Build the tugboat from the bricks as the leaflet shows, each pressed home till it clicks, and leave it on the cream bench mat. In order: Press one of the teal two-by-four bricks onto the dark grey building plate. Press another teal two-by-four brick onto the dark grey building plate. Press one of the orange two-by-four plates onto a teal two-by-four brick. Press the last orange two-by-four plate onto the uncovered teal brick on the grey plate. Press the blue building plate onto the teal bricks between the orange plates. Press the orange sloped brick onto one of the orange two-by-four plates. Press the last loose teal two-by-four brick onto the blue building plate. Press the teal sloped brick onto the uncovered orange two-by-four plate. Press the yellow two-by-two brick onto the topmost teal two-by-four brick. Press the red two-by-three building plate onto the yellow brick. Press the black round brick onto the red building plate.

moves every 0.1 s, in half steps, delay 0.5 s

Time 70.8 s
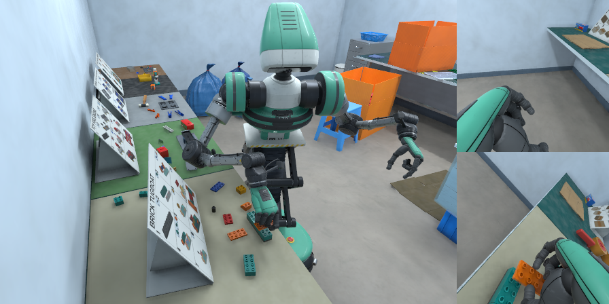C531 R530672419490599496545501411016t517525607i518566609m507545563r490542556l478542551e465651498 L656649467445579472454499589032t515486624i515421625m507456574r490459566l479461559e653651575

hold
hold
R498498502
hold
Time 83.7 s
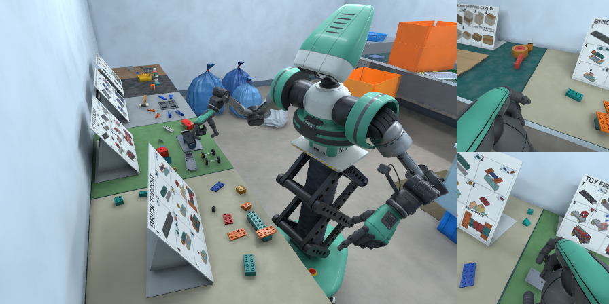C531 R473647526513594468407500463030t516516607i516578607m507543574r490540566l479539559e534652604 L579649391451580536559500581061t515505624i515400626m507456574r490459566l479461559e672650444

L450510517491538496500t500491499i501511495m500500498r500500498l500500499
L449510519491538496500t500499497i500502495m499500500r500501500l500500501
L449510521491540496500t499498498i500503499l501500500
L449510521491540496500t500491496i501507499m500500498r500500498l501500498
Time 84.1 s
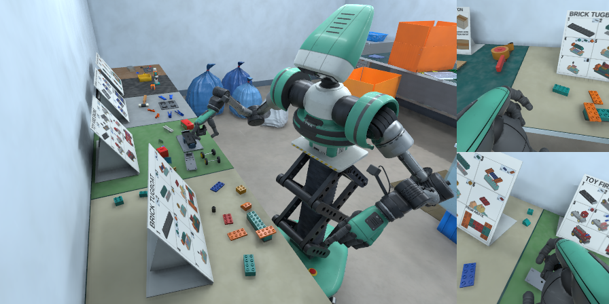C531 R473647526513594468407500463030t516516607i516578607m507543574r490540566l479539559e534652604 L571651394463583542574499567039t515490616i515415620m507456574r490459566l479461559e669645433

L449512519492538497500t500502499i500498499m500500501r500500501l501500500
L449512519491538499500t500498499i500502497m500500499r500499500l500500499
L451512520490538501500t501503498i500498497m500500502r500500502l500500502
L451514520490538501500t500504499i500496498l500500501
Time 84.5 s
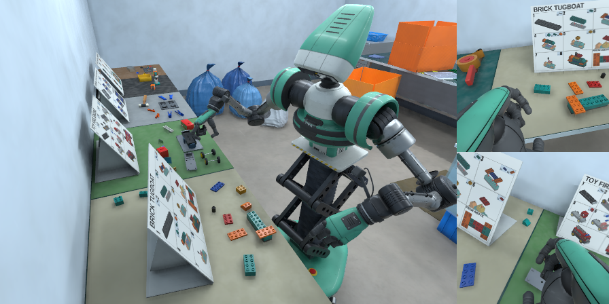C531 R473647526513594468407500463030t516516607i516578607m507543574r490540566l479539559e534652604 L560654398480587545591499541027t516482609i516424610m506456574r490460565l479461559e663639421

L451516520490538501500
L449516521492538502500
L448516523491538503500i500499500
L451516522491538503500
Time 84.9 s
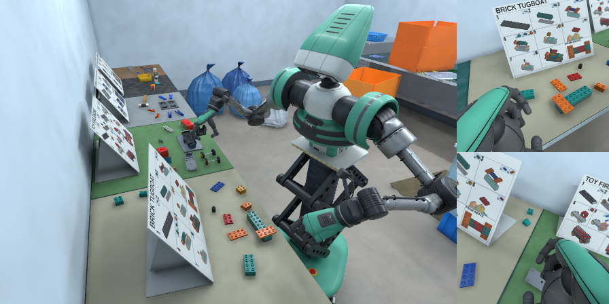C531 R473647526513594468407500463030t516516607i516578607m507543574r490540566l479539559e534652604 L552656402493590544599499517023t516479608i516426609m506456573r490460565l479461559e654633411

L451516522491538503500
L451516522491540503500
L451518522491540503500
L452518521489538505500
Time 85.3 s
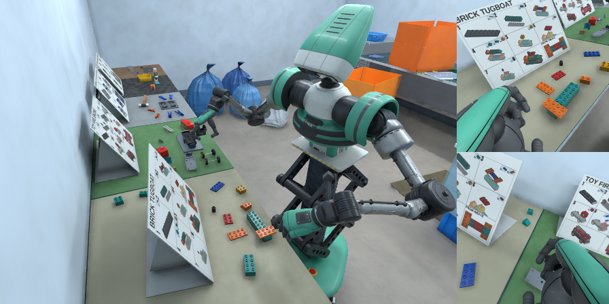C531 R473647526513594468407500463030t516516607i516578607m507543574r490540566l479539559e534652604 L542660406505592539599499489029t516484607i516422607m506456574r490460566l479461560e639636408

L454516522491538506500
L454516522491538506500
L454518522491538506500
L452518521493538507500
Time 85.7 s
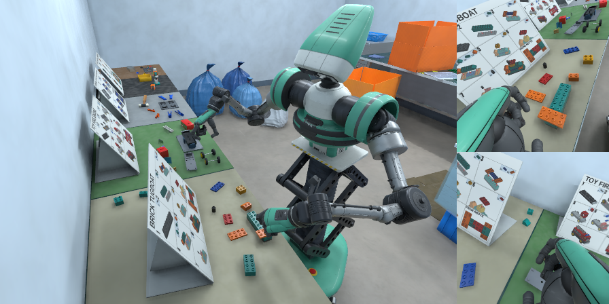C531 R473647526513594468407500463030t516516607i516578607m507543574r490540566l479539559e534652604 L532663410512595530592500462029t516484607i516422607m506456574r490460566l479461560e623639408

L454516522493540507500
L454518522493538507500
L457520521494536508500
L463522519496532507500
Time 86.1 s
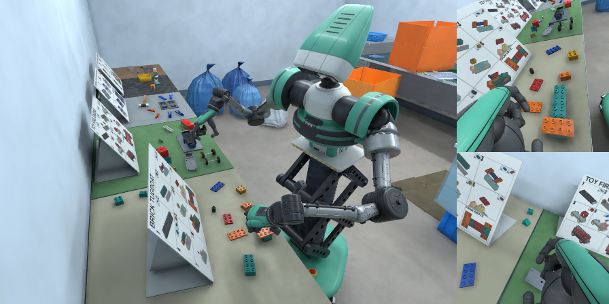C531 R473647526513594468407500463030t516516607i516578607m507543574r490540566l479539559e534652604 L523667414516597520578500438029t516484607i516422607m506456574r490460566l479461560e608639410

L469522513496526507500
L477522509497520505500
L486520507498514503500
L494514506
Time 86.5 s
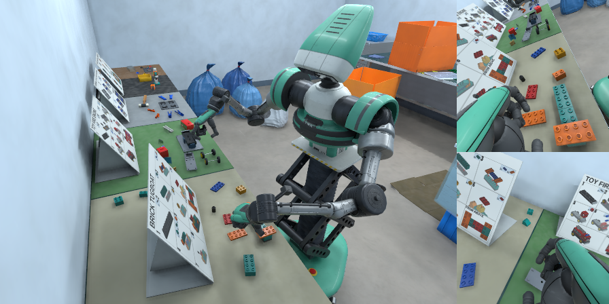C531 R473647526513594468407500463030t516516607i516578607m507543574r490540566l479539559e534652604 L512672418515598510556500417029t516484607i516422607m506456574r490460566l479461560e594636414

hold
L500500500
hold
L499502502
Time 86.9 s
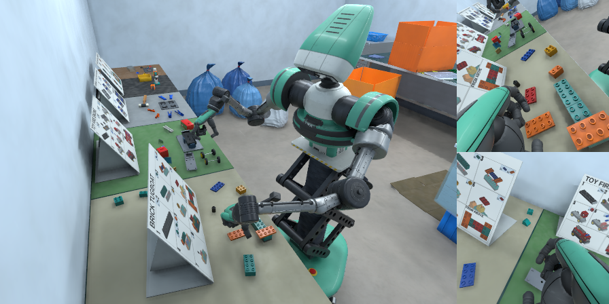C531 R473647526513594468407500463030t516516607i516578607m507543574r490540566l479539559e534652604 L507676420513599506543500410029t516484607i516422607m506456574r490460566l479461560e587634418

L495516511
L492532519500502500500
L493538517
L496536509
L499522502
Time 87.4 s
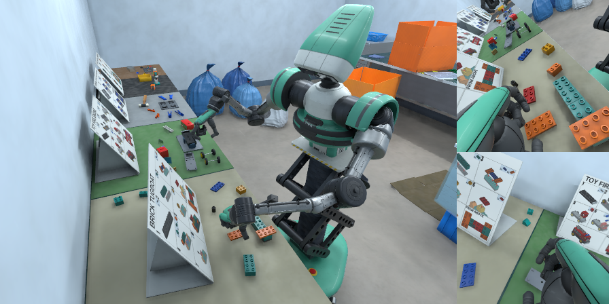C531 R473647526513594468407500463030t516516607i516578607m507543574r490540566l479539559e534652604 L507677421513599506542500409029t516484607i516422607m506456574r490460566l479461560e586634418

L500508500
hold
hold
L500500500
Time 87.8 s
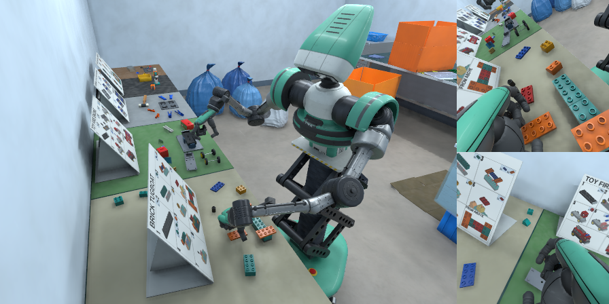C531 R472647526513594468407500463030t516516607i516578607m507543574r490540566l479539559e534652604 L505684424513599506541500409029t516484607i516422607m506456574r490460566l479461560e585636420

L500504500
L500508500
L500510500
L502510501
L502508501
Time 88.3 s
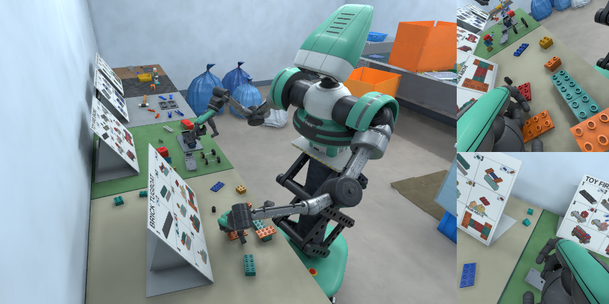C531 R473647526513594468407500463030t516516607i516578607m507543574r490540566l479539559e534652604 L505685424513599506541500409029t516484607i516422607m506456574r490460566l479461560e585636421

L500508500
L500500500
hold
hold
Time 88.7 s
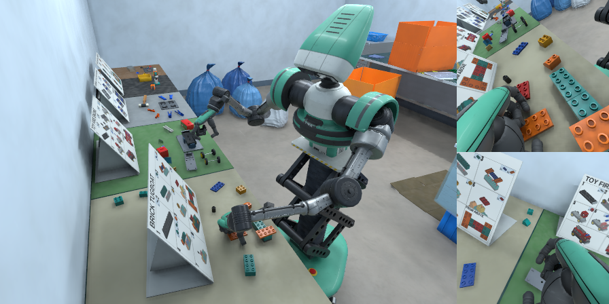C531 R473647526513594468407500463030t516516607i516578608m507543574r490540566l479539559e534652604 L505687424513599506541500409029t516484607i516422607m506456574r490460566l479461560e585637421

hold
hold
hold
L500496500t500497499i500503500
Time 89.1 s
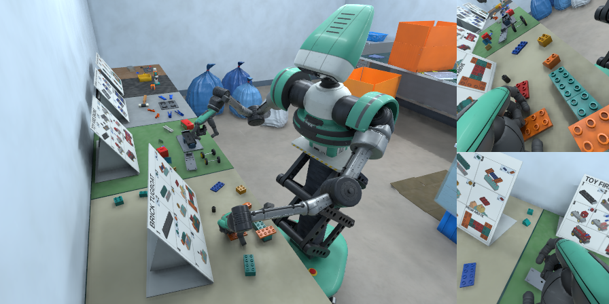C531 R473647526513594468407500463030t516516607i516578608m507543574r490540566l479539559e534652604 L505687424513599505541500409030t516484607i516422607m506456574r490460566l479461560e585637421

L500494500t500495499i500505500
Lt501495500
Lt501496500i501505500
Li501505500
Li500505500
Lt500499500i500505500
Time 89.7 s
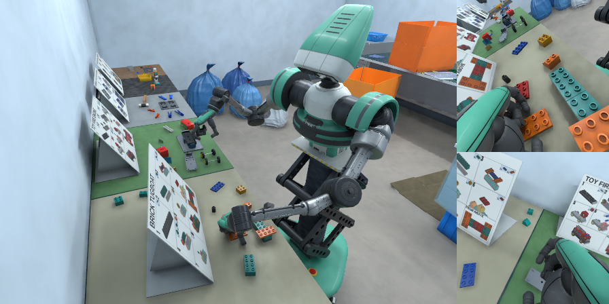C531 R473647526513594468407500463030t516516607i516578607m507543574r490540566l479539559e534652604 L505687424513599506541500409024t516480606i516426607m506456574r490460566l479461560e585637421

Lt500497500i500505500
Lt500497500i500505500
Li500502500
Lt500498499i500503498m500500499r500500499
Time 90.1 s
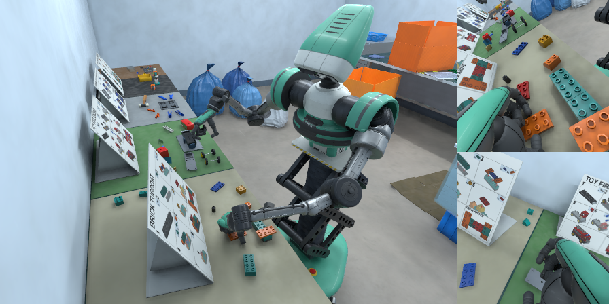C531 R473647526513594468407500463030t516516607i516578607m507543574r490540566l479539559e534652604 L505687424513599506541500409019t517477606i517431607m506456574r490460566l479461560e585637421

Lt500494498i501506497m500500497r500500497l500500497
L500496500t501492497i502509496
L500480500m500500497r500500497l501500497
L502460501t501491497i502510496m500500497r500500497l501499498
L507444507m500500497r500500497l501499498
L514436519t500491496m500500497r500500497l500500498
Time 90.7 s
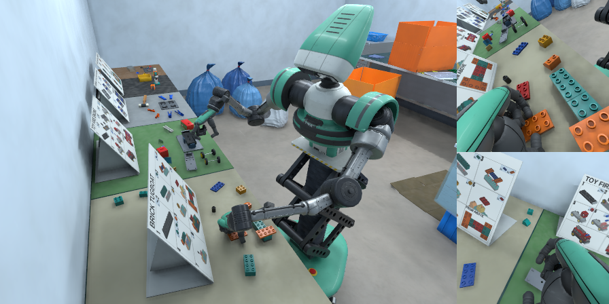C531 R473647526513594468407500463030t516516607i516578607m507543574r490540566l479539559e534652604 L505687424513599506541500409015t517475607i517433608m506456573r490460565l479461559e585637421

L527442542m500500497r500500497l500500498
L541454564503500499500
L548468571m500500497r500499498l500499498
L545480566504500501500
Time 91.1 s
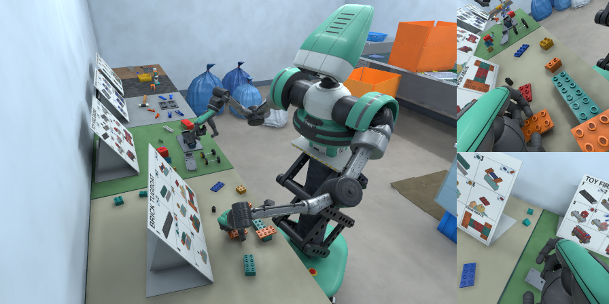C531 R472647526513594468407500463030t516516607i516578608m507543574r490540566l479539559e534652604 L506680424513599505541500409015t518475607i518434608m506456569r490460561l479460555e586636419

L532504553503498499500
L523526537498496499500m500499498r499499499l500499499
L511536519
L506532506
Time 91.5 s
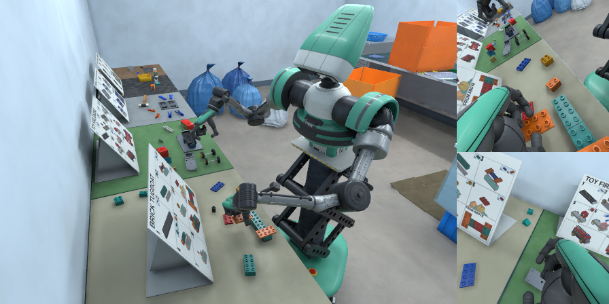C531 R473647526513594467407500463030t516516607i516578607m507543574r490540566l479539559e534652604 L513670435512599506541500409015t518475607i518433608m506456566r491460558l479460553e594640417

L502520501r500499499l500500499
L500506500
hold
hold
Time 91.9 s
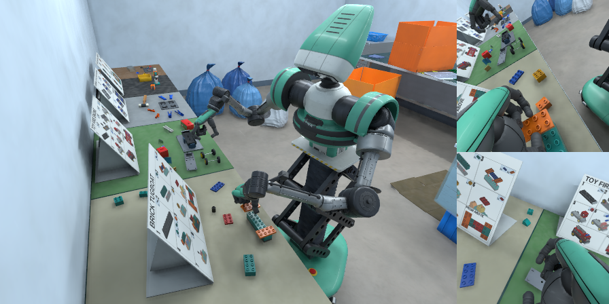C531 R473647526513594467407500463030t516516607i516578607m507543574r490540566l479539559e534652604 L518672443512599506542500409015t518475607i518433608m506455563r490459557l478459552e600645418

hold
L506502494499504497500
L511506491499506494500
L510510492501504496500
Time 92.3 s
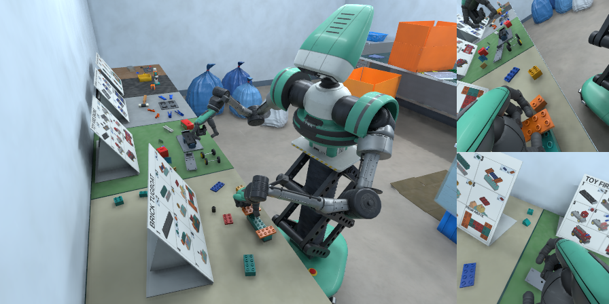C531 R473647526513594468407500463030t516516607i516578607m507543574r490540566l479539559e534652604 L518676444512599506542500409016t518475607i518433608m506455563r490458556l478458551e601646418

L505512496
hold
L500504500
hold
hold
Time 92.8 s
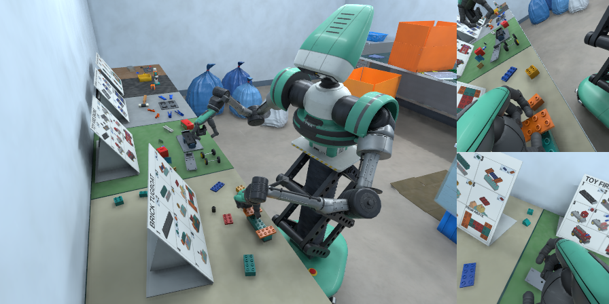C531 R473647526513594468407500463030t516516607i516578607m507543574r490540566l479539559e534652604 L520677442515599505540499408016t518475607i518433608m506455563r490458556l478458551e600646418

hold
hold
L500500500
L499502502
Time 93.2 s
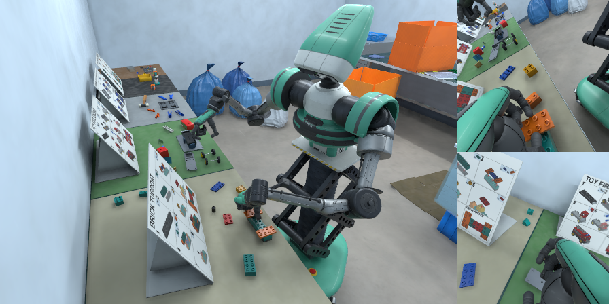C531 R473647526513594468407500463030t516516607i516578607m507543574r490540566l479539559e534652604 L520678442515599506540499408016t518475607i518433608m506455563r490458556l478458551e601646418

L496506502
hold
L500502500
hold
L504500498
L502500497
L499500497
L497500498
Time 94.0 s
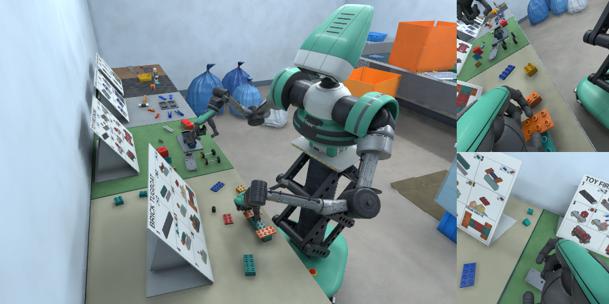C531 R473647526513594468407500463030t516516607i516578608m507543574r490540566l479539559e534652604 L519679443515599506540499408016t518475607i518433608m506455563r490458556l478458551e600646419

L496500502
L498502503
L501502506
L502502504
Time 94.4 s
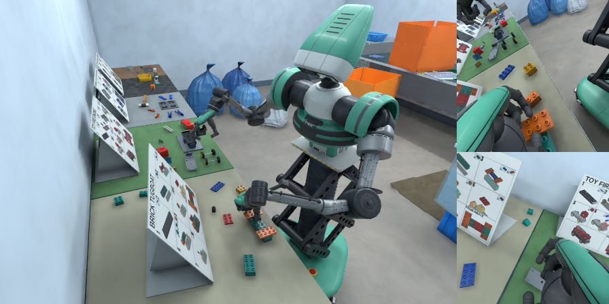C531 R473647526513594468407500463030t516516607i516578608m507543574r490540566l479539559e534652604 L520679442515599506540499408016t518475607i518433608m506455563r490458556l478458551e601646418

L502506501
L501512498
L501516498
L501518498
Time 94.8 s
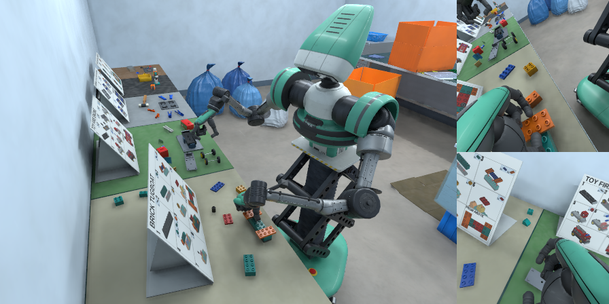C531 R473647526513594468407500463030t516516607i516578607m507543574r490540566l479539559e534652604 L519679442515599506540499408016t518475607i518433608m506455563r490458556l478458551e600646419

L501518498
L501522498
L501524498499500497500
L501526498
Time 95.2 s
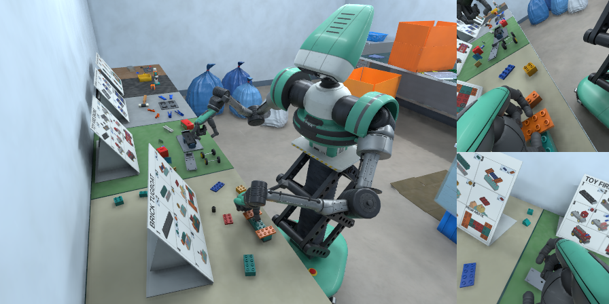C531 R473647526513594467407500463030t516516607i516578607m507543574r490540566l479539559e534652604 L519680443515599506540499408016t518475607i518433608m506455563r490458556l478458551e600646419

hold
L500500500
L500500500
L500502500502500501500
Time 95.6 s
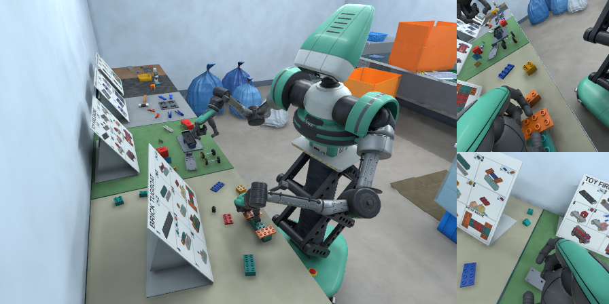C531 R473647526513594467407500463030t516516607i516578608m507543574r490540566l479539559e534652604 L519681442514599506540499408016t518475606i518432607m506455563r490458556l478458551e600646419

hold
hold
hold
L502504501t500496499i501506498
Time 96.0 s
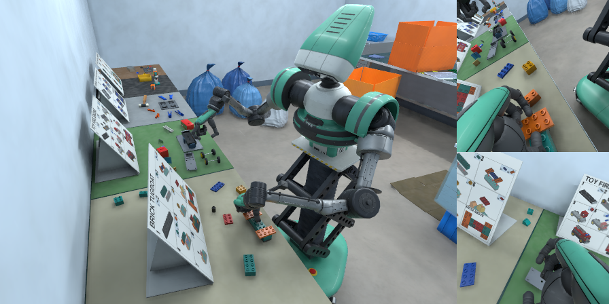C531 R473647526513594468407500463030t516516607i516578607m507543574r490540566l479539559e534652604 L519681442516599505540499408016t518475606i518433608m506455563r490458556l478458551e600646419

Lt499500500i500501500
Lt500501500i500499500
Lt500502500i500498500
L500502500t500503500i500497500
L500496500t500504501i500497500
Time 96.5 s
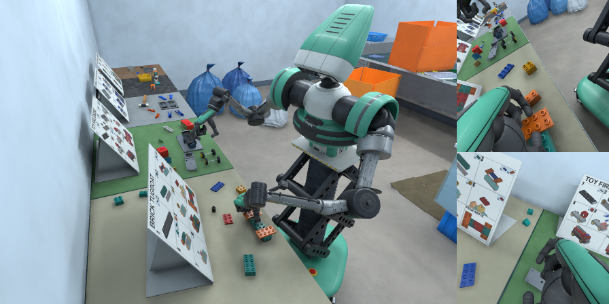C531 R473647526513594468407500463030t516516607i516578607m507543574r490540566l479539559e534652604 L519681442515599506540499408016t518475606i518432608m506455563r490458556l478458551e600647419

L503478499t498509502i499491500m500501504r500500503l500501503
L501460503t497510502i498492500m500501506r500501504
L487452520500494500500t498505500i498495499m500500506r500503505l501502506
L472458541500486500500m500500506r500501505l500501504
L456476565500478500500m500500505r500500504l500500503
L447494578500472500500t500499500m500501504r500499503l500500502
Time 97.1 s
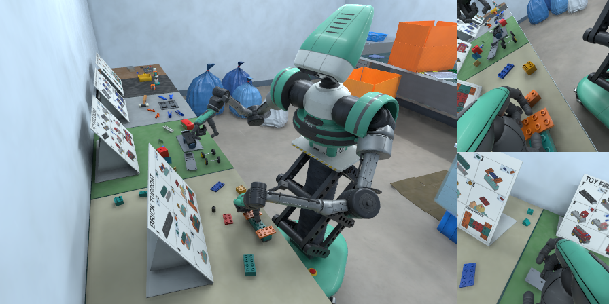C531 R472647526513594468407500463030t516516607i516578607m507543574r490540566l479539559e534652604 L520679442515599506540499408023t518480607i518427608m506455564r490458557l478459551e600646419

L443504585500470500500r500500502
L442506586499470502500m500500501r500500502l501500501
L441504588501470503500l501500501
L442504586501470503500
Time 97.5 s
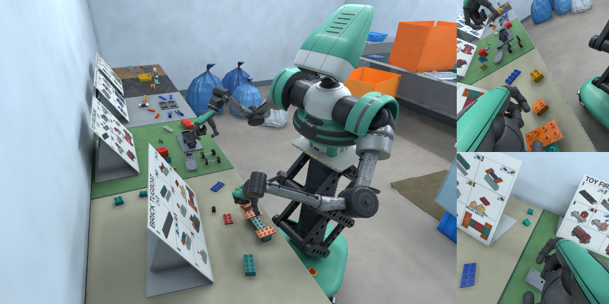C531 R473647526513594468407500463030t516516607i516578607m507543574r490540566l479539559e534652604 L515671450514599507548499412030t516485607i516422608m506456572r490460563l478460557e596646420

L444504583499470502500
L447506578499472502500
L455508566501476503500
L464514553501480503500
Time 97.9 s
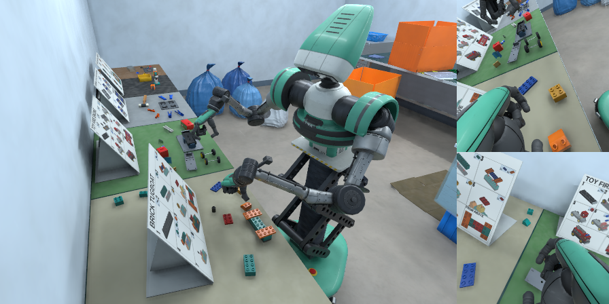C531 R473647526513594468407500463030t516516607i516578607m507543574r490540566l479539559e534652604 L504672465513599509563499422029t516484607i516422607m506457574r490460565l479460558e589648428

L478520536499486502500
L488522521499492502500
L494514508
hold
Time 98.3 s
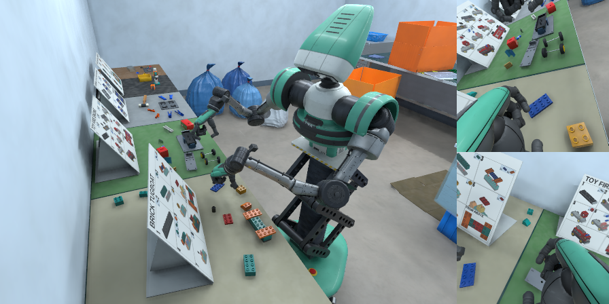C531 R473647526513594468407500463030t516516607i516578607m507543574r490540566l479539559e534652604 L493673482511599511577499436029t516484607i516422607m506456574r490460566l479460559e581649437

hold
L500500500
L499504502
L490516508
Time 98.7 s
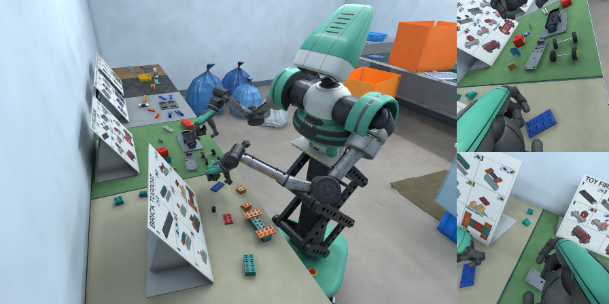C531 R473647526513594468407500463030t516516607i516578607m507543574r490540566l479539559e534652604 L489677489509599512582500443029t516484607i516422607m506456574r490460566l479460559e580650441

L484532513499500502500
L484538513
L491536506
L498522503
hold
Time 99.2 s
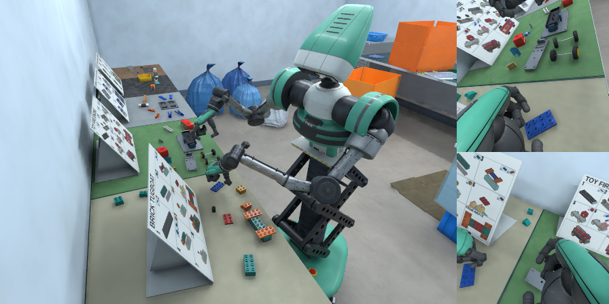C531 R473647526513594468407500463030t516516607i516578608m507543574r490540566l479539559e534652604 L488678489508599512582500443029t516484607i516422607m506456574r490460566l479460559e579650441

hold
L500500500
hold
L500504500
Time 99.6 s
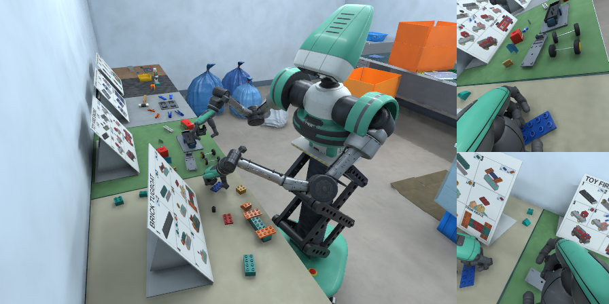C531 R472647526513594468407500463030t516516607i516578607m507543574r490540566l479539559e534652604 L485685491508599511582500443029t516484607i516422607m506456574r490460566l479460559e579651444

L500506500
L500508500
L500508500
L500510500
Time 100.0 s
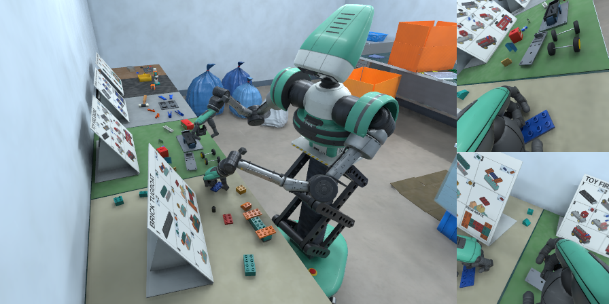C531 R473647526513594468407500463030t516516607i516578608m507543574r490540566l479539559e534652604 L485686491508599511582500443029t516484607i516422607m506456574r490460566l479460559e579651444

L500500500
hold
hold
hold
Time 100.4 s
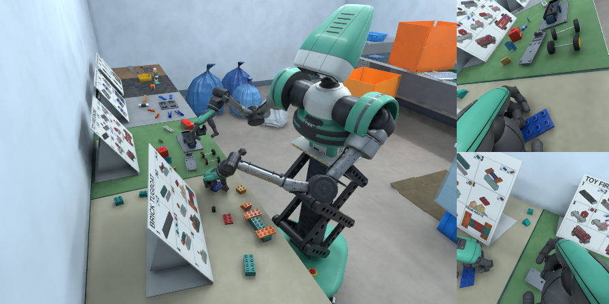C531 R473647526513594468407500463030t516516607i516578607m507543574r490540566l479539559e534652604 L485687491508599511582500443029t516484607i516422607m506456574r490460566l479460559e579651444

hold
hold
L501496498i500502500
L501494498t501494499i501505500
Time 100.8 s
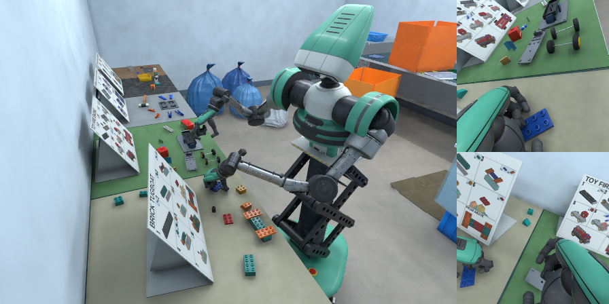C531 R473647526513594468407500463030t516516607i516578607m507543574r490540566l479539559e534652604 L485687491508599511582500443029t516484607i516422607m506456574r490460566l479460559e579651444

Lt501496499
Lt501495499i501505500
Li500505500
Lt500498500i500505500
Lt500498500i500505500
Lt500497500i500505500
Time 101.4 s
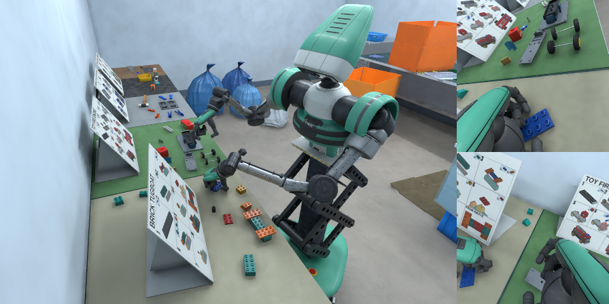C531 R473647526513594468407500463030t516516607i516578607m507543574r490540566l479539559e534652604 L485686491508599511582500443023t516480606i517426608m506456574r490460566l479460559e579651444

Lt501497500i501505500
Lt500499500i500501500
Lt500498499i500503498m500500499r500500499
L502500501t500494498i501506497m500500497r500500497l500500498
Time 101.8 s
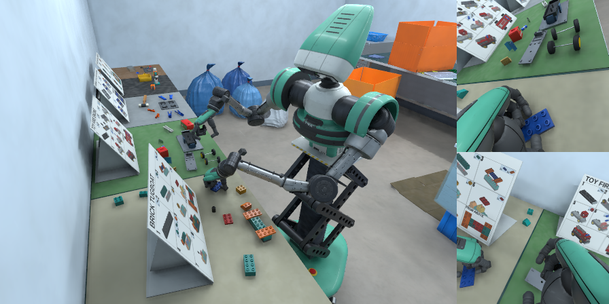C531 R473647526513594468407500463030t516516607i516578608m507543574r490540566l479539559e534652604 L485686491508599511582500443017t517477606i517432608m506456574r490460566l479460559e579651444

L502496501t501492497i502509496
L500476500m500500497r500500497l501500497
L501454498t500491497i501511496m500500497r500500497
L511440483500492500500m500500497l501500498
L523440465500480500500m500500497r500500497l500500498
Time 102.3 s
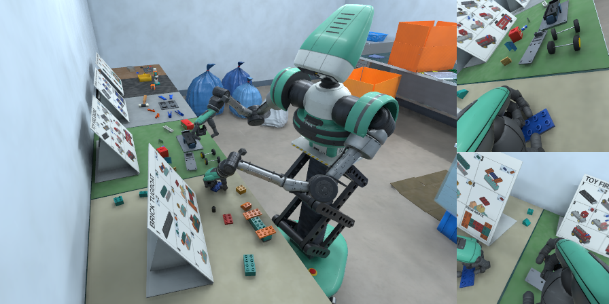C531 R473647526513594468407500463030t516516607i516578607m507543574r490540566l479539559e534652604 L485686491508599511582500443015t517475607i517433608m506456572r490460564l479460558e579651444

L534452446499470502500e539506454
L544468435499464502500i502510495m500500497r500499497l500500498e552508448
L549478427500462500500e560512451
L550480423500460500500m500500497r500499498l500499498e562512458
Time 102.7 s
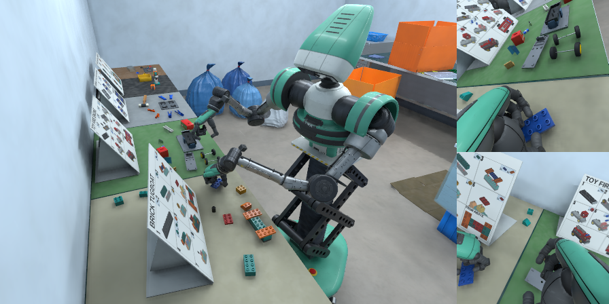C531 R472647526513594467407500463030t516516607i516578607m507543574r490540566l479539559e534652604 L487677489507599512584500446015t517475607i517434609m506456568r490460561l479460555e579650442

L552482419500460500500
L553480415500460500500
L554482409501460498500t500491496m500499499r499499499l500499499
L555486404501460498500
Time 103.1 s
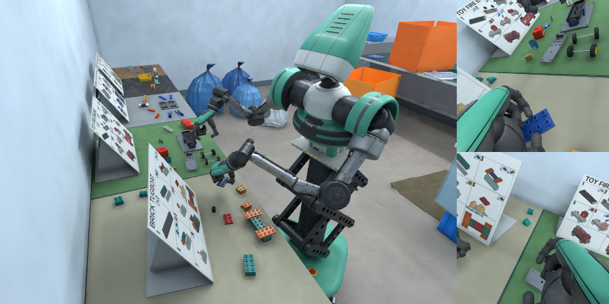C531 R473647526513594467407500463030t516516607i516578607m507543574r490540566l479539559e534652604 L494671478503599512594501466015t517475607i517434609m506456565r490459558l479460553e589651433

L557494408501460498500
L558502411501462498500
L558508418499462497500
L555512426499462497500
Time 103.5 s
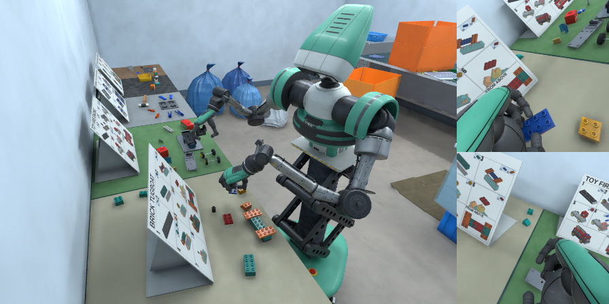C531 R473647526513594467407500463030t516516607i516578608m507543574r490540566l479539559e534652604 L505667460499599513600502494015t517475607i517434608m506456563r490458557l478459552e603653425

L547520438499468497500
L537528448499474497500
L522532467499484497500
L511532488
